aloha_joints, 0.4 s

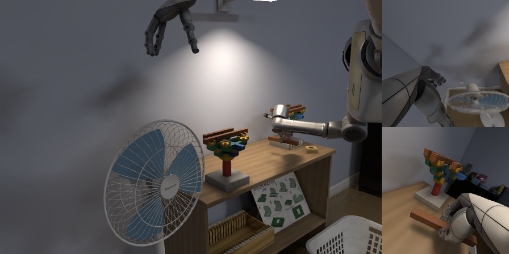R joints -8 26 8 99 -19 -98 111, 362 -643 107, 13 -20 -97, -46 -88 12, 13, tips 16 35 134, 26 63 136, 7 64 135, -11 45 61. L joints -50 136 71 116 92 -63 63, 600 270 629, 0 0 -100, -100 0 0, 104, tips 9 10 133, 25 -112 135, 6 -113 135, -11 -113 131. Torso joints 887. Base. Camera 272 1029 629, 35 -90 -26, -94 -35 -5
[-0.868, 2.380, 1.240, 2.016, 1.603, -1.101, 1.098, 1.00, 0.009, 0.010, 0.133, 0.025, -0.112, 0.135, 0.006, -0.113, 0.135, -0.011, -0.113, 0.131, -0.140, 0.451, 0.132, 1.724, -0.324, -1.717, 1.934, 0.12, 0.016, 0.035, 0.134, 0.026, 0.063, 0.136, 0.007, 0.064, 0.135, -0.011, 0.045, 0.061, 0.887, 0.000, 0.000, 0.000]

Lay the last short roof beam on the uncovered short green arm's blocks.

[-0.868, 2.379, 1.240, 2.016, 1.603, -1.100, 1.097, 1.00, 0.009, 0.010, 0.133, 0.025, -0.112, 0.135, 0.006, -0.113, 0.135, -0.011, -0.113, 0.131, -0.088, 0.520, 0.062, 1.905, -0.252, -1.749, 1.734, 0.00, 0.018, 0.057, 0.126, 0.024, 0.052, 0.132, 0.007, 0.056, 0.131, -0.011, 0.046, 0.060, 0.887, 0.000, 0.000, 0.000]
